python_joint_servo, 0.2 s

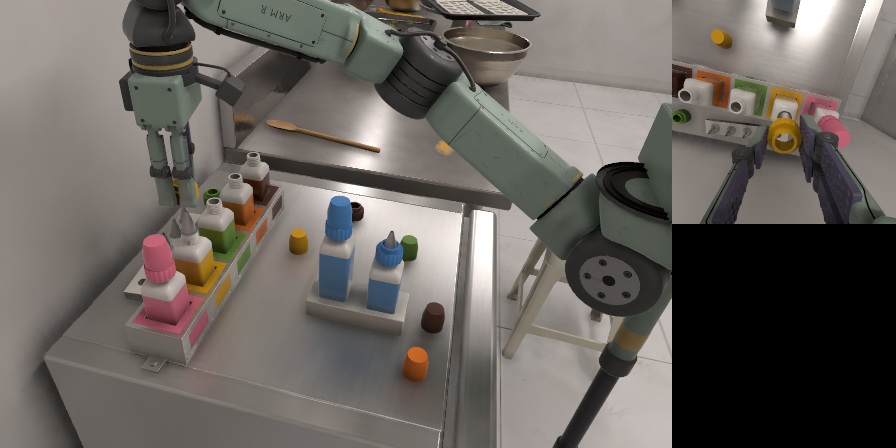R joints 27 116 -76 66 -71 112 -147, 780 104 200, 0 0 -100, -23 97 0, 34. Torso joints 571. Base. Camera 466 581 538, 19 -79 -58, -96 -26 5
arm.servo_j([0.463, 2.017, -1.334, 1.156, -1.234, 1.948, -2.566])
arm.gripper.move(0.034)
torso.move(0.571)
base.move(0.000, 0.000, 0.000)

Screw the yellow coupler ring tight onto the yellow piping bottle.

arm.servo_j([0.463, 2.017, -1.333, 1.155, -1.235, 1.946, -2.564])
arm.gripper.move(0.024)
